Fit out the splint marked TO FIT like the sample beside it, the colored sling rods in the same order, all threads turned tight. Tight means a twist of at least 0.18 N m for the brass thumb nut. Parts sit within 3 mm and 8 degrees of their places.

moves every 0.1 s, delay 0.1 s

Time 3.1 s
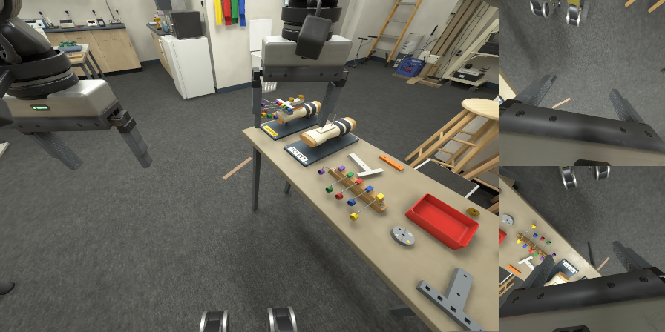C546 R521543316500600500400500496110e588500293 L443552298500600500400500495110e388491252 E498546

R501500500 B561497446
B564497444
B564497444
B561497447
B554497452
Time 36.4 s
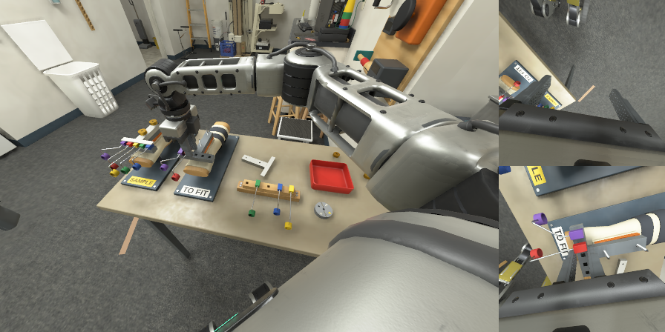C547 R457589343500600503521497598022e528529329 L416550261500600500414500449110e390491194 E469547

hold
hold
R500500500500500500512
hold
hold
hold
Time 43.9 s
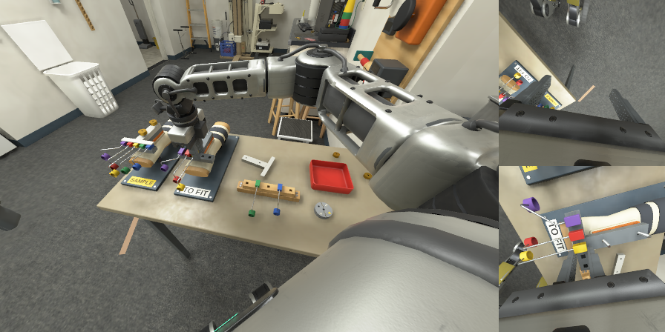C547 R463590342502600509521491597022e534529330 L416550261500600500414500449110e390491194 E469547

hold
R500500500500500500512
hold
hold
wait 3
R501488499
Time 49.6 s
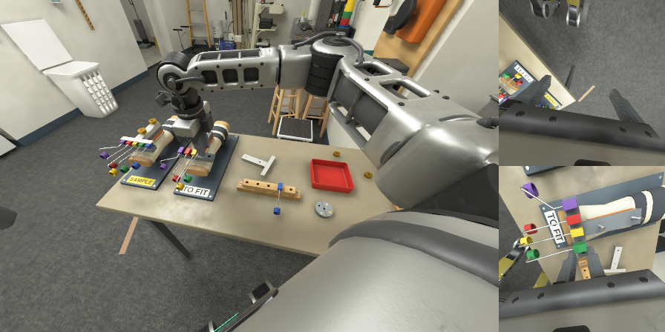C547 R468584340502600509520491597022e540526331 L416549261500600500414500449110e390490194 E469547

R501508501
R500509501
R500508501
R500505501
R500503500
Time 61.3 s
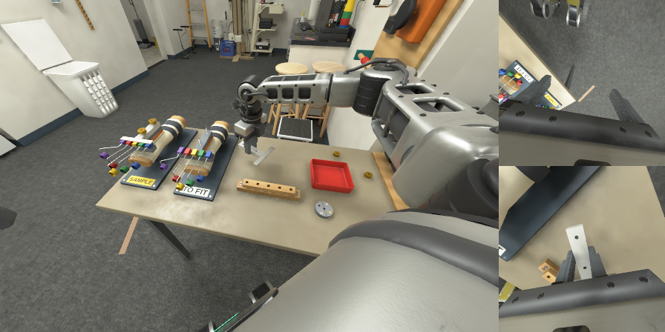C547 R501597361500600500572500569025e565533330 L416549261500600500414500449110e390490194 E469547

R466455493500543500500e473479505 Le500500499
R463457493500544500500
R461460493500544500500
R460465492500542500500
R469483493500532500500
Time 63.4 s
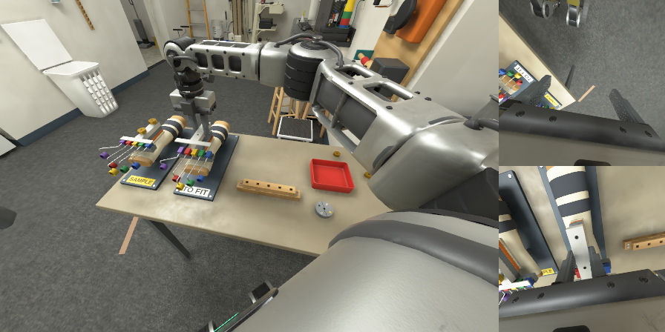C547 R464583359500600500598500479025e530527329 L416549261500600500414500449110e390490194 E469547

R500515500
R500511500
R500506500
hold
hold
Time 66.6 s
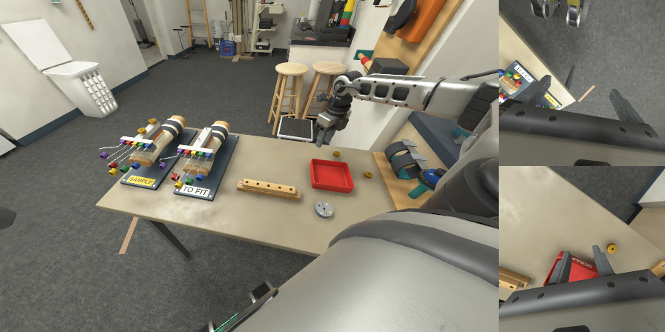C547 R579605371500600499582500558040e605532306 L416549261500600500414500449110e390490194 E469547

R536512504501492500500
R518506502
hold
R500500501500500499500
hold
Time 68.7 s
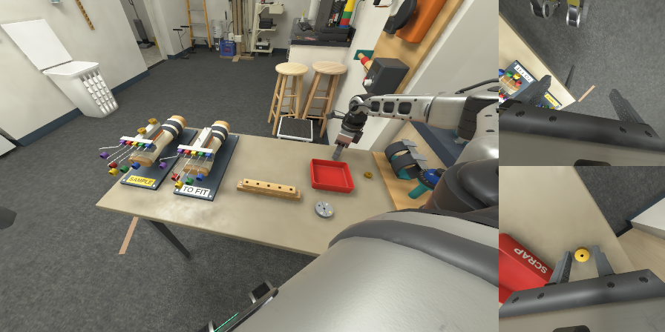C547 R592618372500600500559500580024e604535307 L416549261500600500414500449110e390490194 E469547

hold
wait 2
R500487500
R497473500500498500500
R484460499500490500500
R467456499500480500500
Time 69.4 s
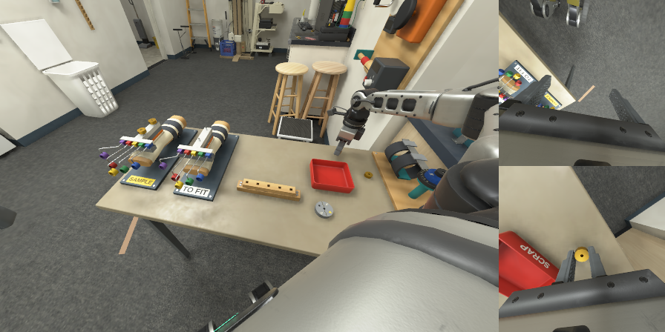C547 R591611372500600500557500582024e606533305 L416549261500600500414500449110e390490194 E469547

R451463499499470500500
R440475499499464500500e487495515 Le500500500
R434483499500462500500
R434485499500462500500
R434487498499461500500
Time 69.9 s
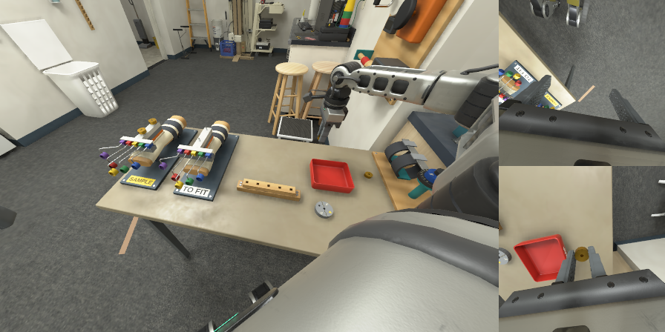C547 R562595372500600500501500600024e599531312 L416549261500600500414500449110e390490194 E469547

R433487498499461501500
R433486498500462501500
R434486498500462500500e461494524
R434486498500461500500e456493522
R433486499500461501500e454493519
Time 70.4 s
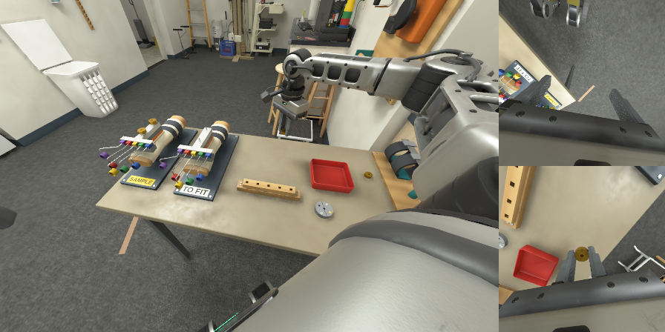C547 R527589371501600500435501576024e579529325 L416549261500600500414500449110e390490194 E469547

R434487499500462501500
R434486498500462500500
R434486498501461500500
R434486498501461500500
R434486499500462501500
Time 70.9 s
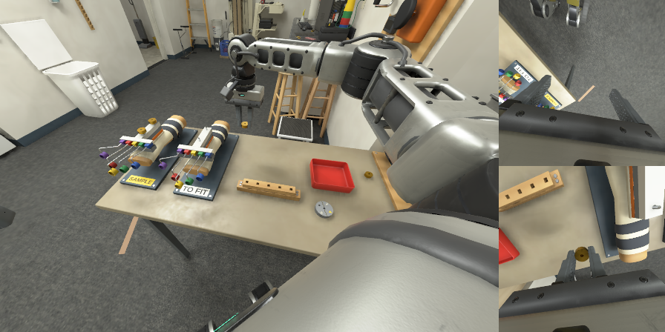C547 R492580370500600500401500515024e549526332 L416548261500600500414500449110e390490194 E469547

R436487499500463501500
R448490498501470500500
R464493498501479500500
R482496500500489500500
R495498501500496501500
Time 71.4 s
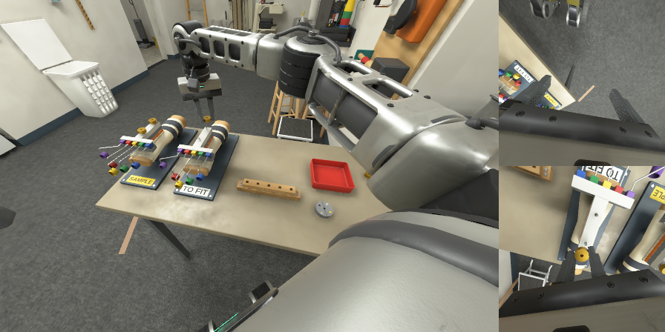C547 R465575369500600500407500463024e523524327 L416548261500600500414500449110e391490194 E469547

hold
R501500500
R500501499500499500500
R500503499500495499500
R501504499500491500500
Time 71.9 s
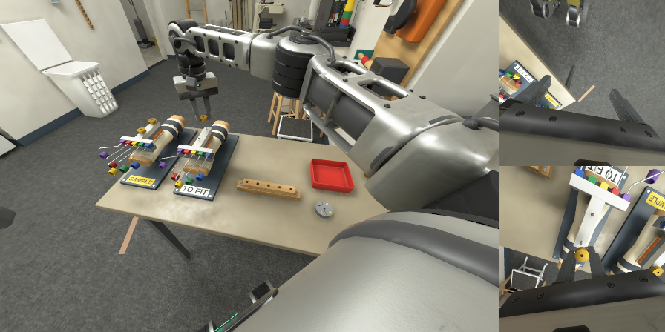C547 R465575369500600500408500460024e524524327 L416548261500600500414500449110e390490194 E469547

R501505498500488500500
R502506498500488500500
R502508497500486500500
R502508497500486500500
R501508498500491500500
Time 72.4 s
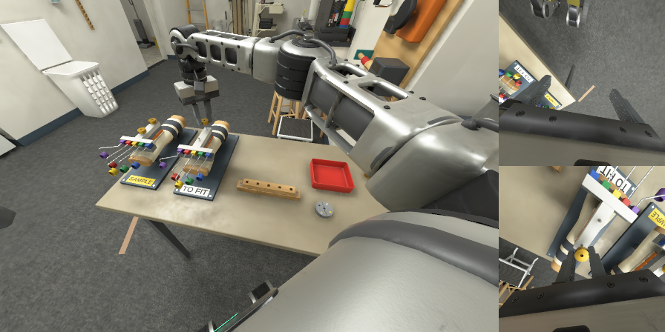C547 R465578368500600500420500440024e526526328 L416548261500600500414500449110e390490194 E469547

R500508499
R500509500
R500508500500500500500
R500505500
hold
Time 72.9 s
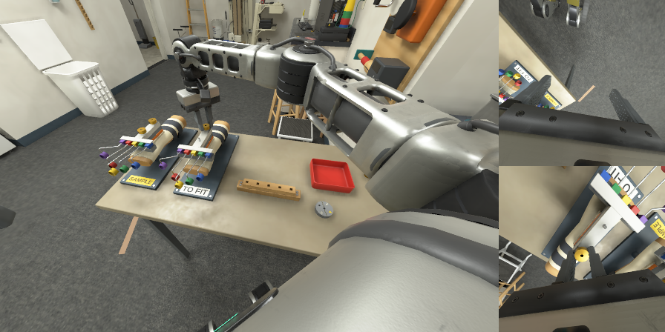C547 R465582367500600500423500436024e526528328 L416548261500600500414500449110e390490194 E469547

hold
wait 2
R500501500500513500500
R500501500500536500500
R500501500500552500500
R500501500500557500500
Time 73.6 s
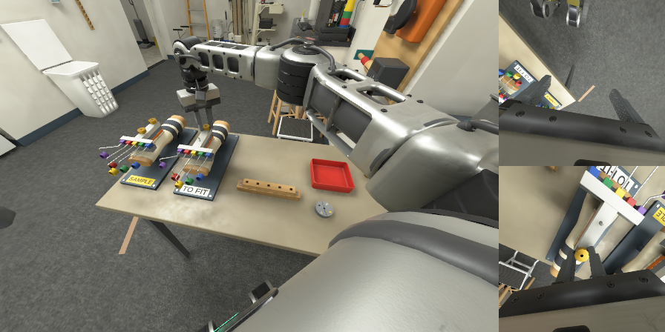C547 R465582367500600500406500465024e526528328 L416548261500600500414500449110e390490194 E469547

R500501500500559500500
R500501500500559500500
R500501500500559500500
R500501500500559500500
R500501500500559500500
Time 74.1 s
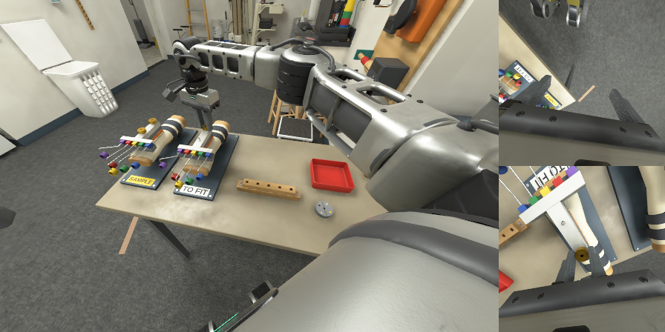C547 R465583367500600500424500565024e526528328 L416548261500600500414500449110e390490194 E469547

R500501500500559500500
R500501500499559500500
R500501500499558500500
R501501500500558500500
R501501500500559500500e502496500
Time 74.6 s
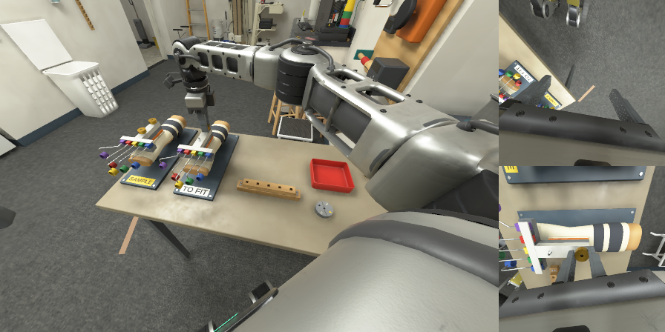C547 R465583368500600500521500598024e526528328 L416548261500600500414500449110e390490194 E469547

R501501500500559500500
R501501500500559500500
R501501500499559500500
R501501500500559500500
R501501500500559500500
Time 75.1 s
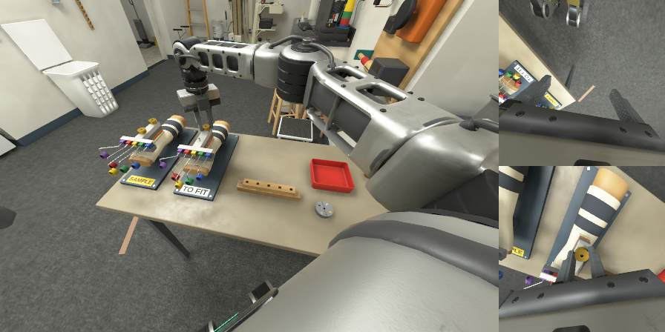C547 R465583368500600500596500528024e526526328 L416549261500600500414500449110e390490194 E469547

R501501500500559500500
R501501499500559500500
R501501499500559500500
R501501499500559500500
R500501499500559500500
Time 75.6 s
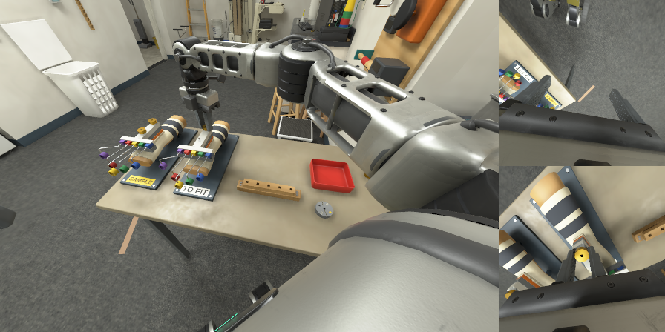C547 R465583367500600500570500429024e526526328 L416549261500600500414500449110e390490194 E469547

R500501499500559500500
R500501499500558500500
R500501499500546500500
R500501499500523500500
hold
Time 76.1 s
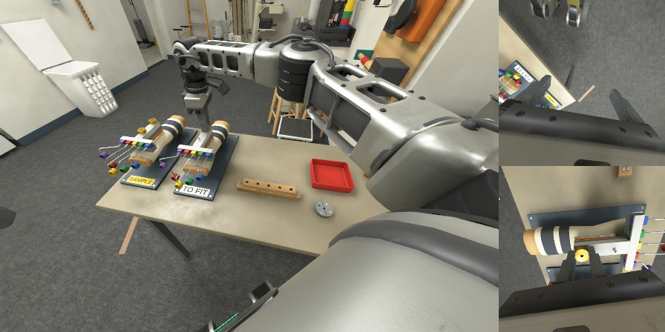C547 R465583367500600500484500401024e526526328 L416548261500600500414500449110e390490194 E469547

hold
R500501499500500500510
R500501499500500500508
R500501500
hold
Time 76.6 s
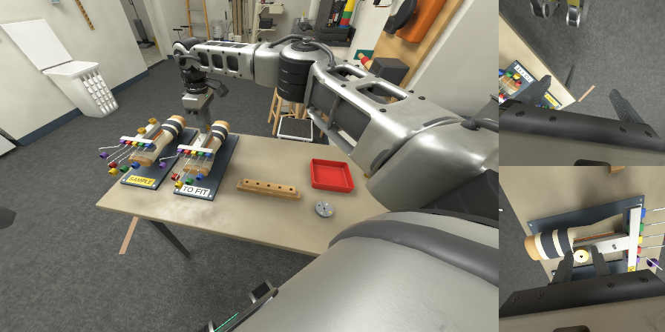C547 R465583367500600500482500402032e526526328 L416548261500600500414500449110e390490194 E469547

R500500500500496500500
R500500500500475500500
R500499500500453500500
R500499501500443500500
R500500500500441500500
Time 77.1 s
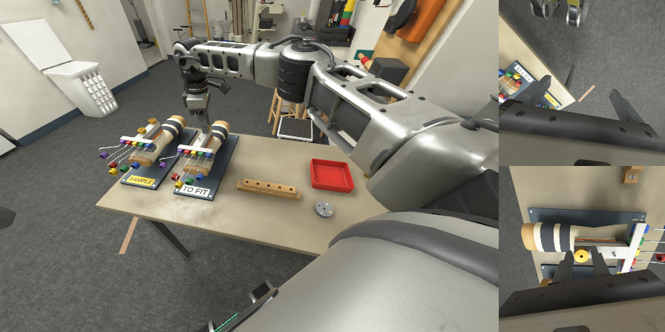C547 R465583367500600500527500404032e526526328 L416548261500600500414500449110e390490194 E469547

R500501500500441500500
R500500500500440500500
R500500501500440500500
R500500501500440500500
R499500500500441500500
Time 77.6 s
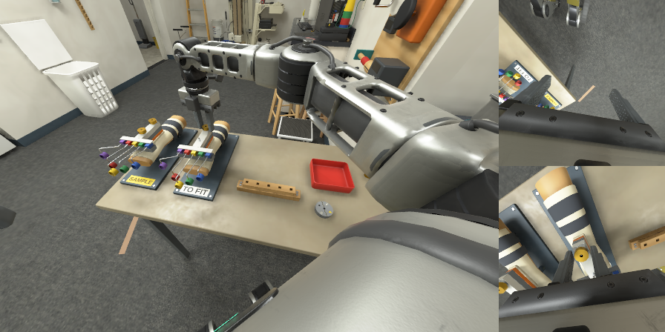C547 R466583368500600500598500479032e526527328 L416548261500600500414500449110e390490194 E469547

R499500499500441500500
R500500499500440500500
R500500500500440500500
R500500500500440500500
R500500500500440500500
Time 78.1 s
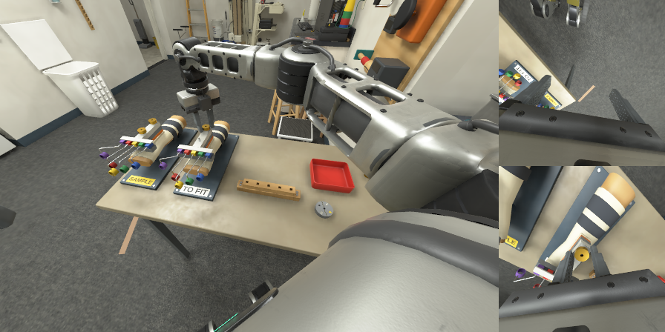C547 R465583367500600500564500577032e526527328 L416548261500600500414500449110e390490194 E469547

R500500500500441500500
R500500500500441500500
R500500500500440500500
R500500500500440500500
R500500500500441500500
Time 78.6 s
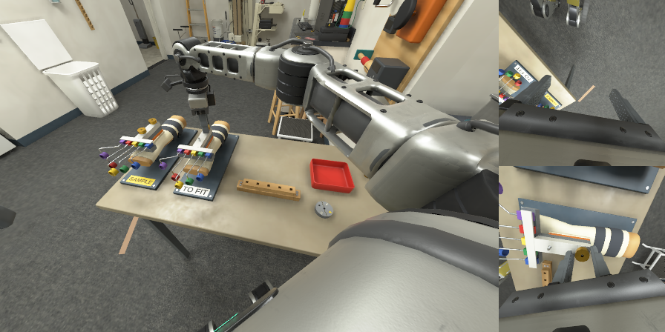C547 R465583367500600500461500592032e526528328 L416548261500600500414500449110e390490194 E469547

R500500500500441500500
R500500500500440500500
R501500500500440500500
R501500500500440500500
R500500500500445500500
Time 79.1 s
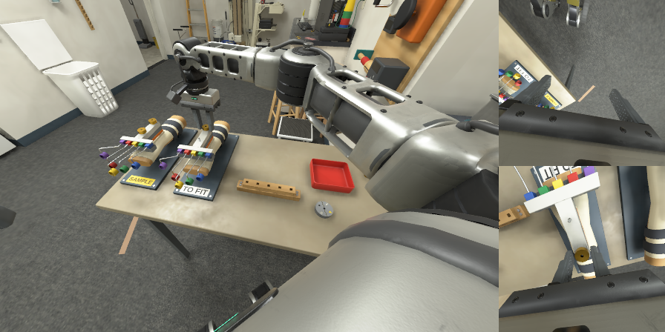C547 R465583367500600500400500508032e527528328 L416548261500600500414500449110e390490194 E469547

R500500500500465500500
R500500500500486500500
hold
hold
R500500500500501500478
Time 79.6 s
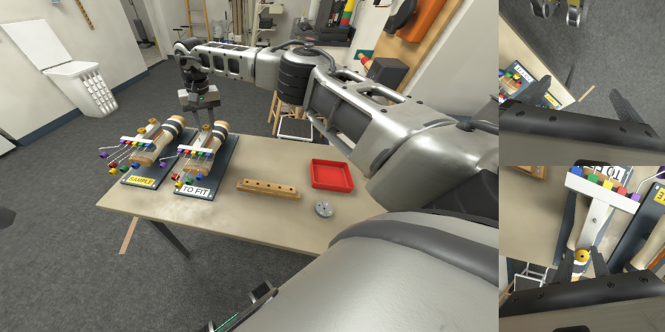C547 R465583367500600500406500466032e527528328 L416548261500600500414500449110e390490194 E469547

hold
hold
R500500501
R500500501500504500500
R500500501500524500500
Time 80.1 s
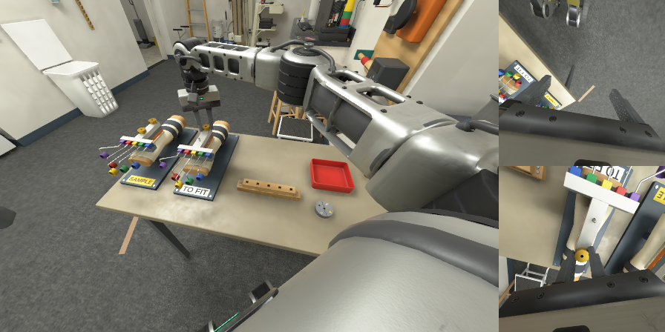C547 R465583367500600500406500467024e526528328 L416548261500600500414500449110e390490194 E469547

R500500501500546500500
R500500501500558500500
R500500501500560500500
R501500501500560500500
R501500501500561500500e500495500
